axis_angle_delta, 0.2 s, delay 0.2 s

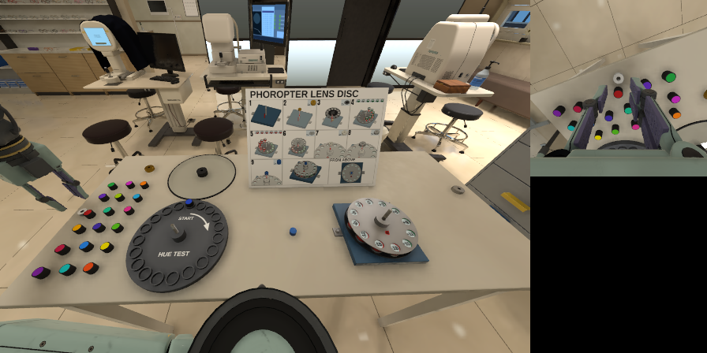R 552 512 70, 0 0 -100, 94 -35 0, 36. Base. Camera 238 -2 434, 72 -2 -69, -3 -100 0

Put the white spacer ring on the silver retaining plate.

position: 0.3 0.5 -2.5; rotation: 0.71 -0.70 -0.03 0.2
base: 0.0 0.0 0.0
